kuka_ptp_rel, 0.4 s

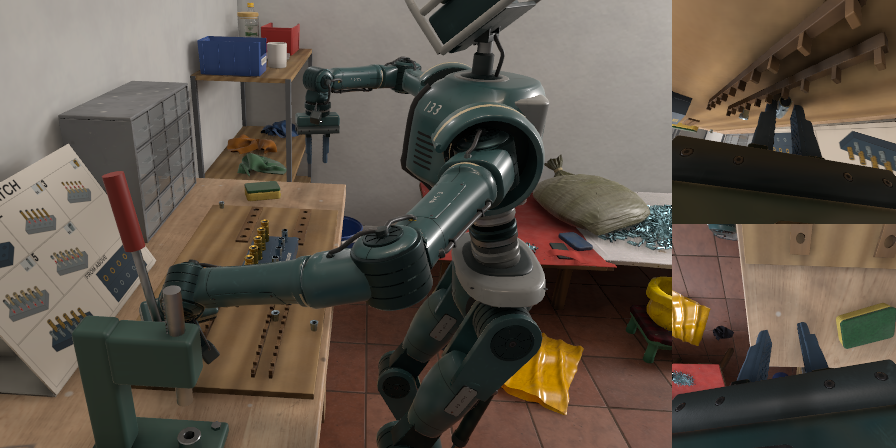R joints 91 78 -87 121 -88 93 -62, 367 -338 133, 0 0 -100, 97 25 0, 32. L joints 74 62 -92 79 -56 45 -61, 558 305 32, 35 -58 -74, 85 53 -1, 18. Torso joints 428. Base. Camera 252 1066 598, 4 -90 -42, -100 -5 3

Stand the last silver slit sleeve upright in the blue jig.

L: PTP_REL {A1 0.39, A2 0.19, A3 0.02, A4 0.27, A5 -0.13, A6 0.30, A7 0.36}
L: GRIP(0.0)
